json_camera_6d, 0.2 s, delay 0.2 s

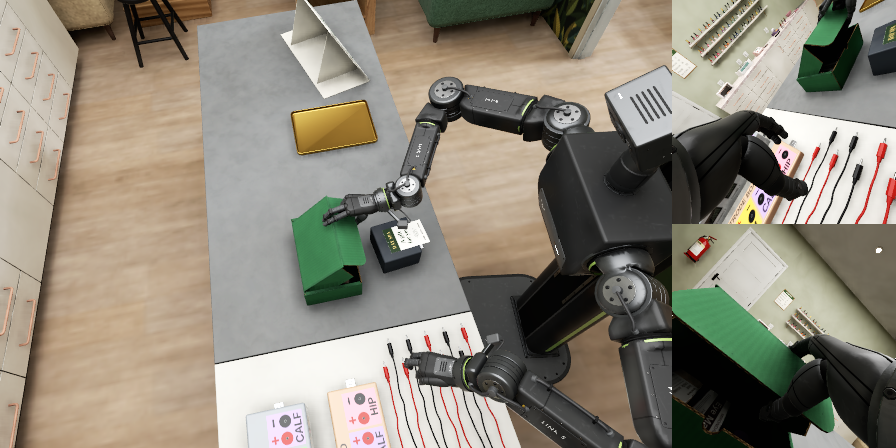R 11 1 1167, -59 52 62, -78 -17 -60, 72, tips 12 2 105, 20 87 105, 5 86 106, -8 35 49, -18 34 45. L 200 315 946, -4 48 88, 95 29 -12, 60, tips 12 -3 104, 20 -76 105, 5 -75 105, -8 -34 56, -18 -33 50. Base. Camera 1156, -4 -50 -86
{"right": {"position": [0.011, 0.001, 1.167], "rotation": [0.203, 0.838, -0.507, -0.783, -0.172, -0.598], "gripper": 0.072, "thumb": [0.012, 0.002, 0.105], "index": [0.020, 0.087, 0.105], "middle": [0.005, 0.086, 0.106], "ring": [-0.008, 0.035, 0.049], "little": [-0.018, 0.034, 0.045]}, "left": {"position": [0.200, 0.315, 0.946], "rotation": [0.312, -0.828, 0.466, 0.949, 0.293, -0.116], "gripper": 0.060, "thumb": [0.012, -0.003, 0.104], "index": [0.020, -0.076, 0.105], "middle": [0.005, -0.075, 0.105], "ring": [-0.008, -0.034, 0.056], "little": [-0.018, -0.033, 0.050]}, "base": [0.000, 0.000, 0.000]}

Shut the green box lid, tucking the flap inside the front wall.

{"right": {"position": [0.011, 0.001, 1.167], "rotation": [0.202, 0.838, -0.507, -0.783, -0.172, -0.597], "gripper": 0.055, "thumb": [0.014, 0.033, 0.103], "index": [0.019, 0.061, 0.108], "middle": [0.005, 0.065, 0.105], "ring": [-0.009, 0.036, 0.047], "little": [-0.018, 0.035, 0.044]}, "left": {"position": [0.200, 0.316, 0.946], "rotation": [0.312, -0.828, 0.466, 0.949, 0.293, -0.116], "gripper": 0.060, "thumb": [0.012, -0.003, 0.104], "index": [0.020, -0.076, 0.105], "middle": [0.005, -0.075, 0.105], "ring": [-0.008, -0.034, 0.056], "little": [-0.018, -0.033, 0.049]}, "base": [0.000, 0.000, 0.000]}
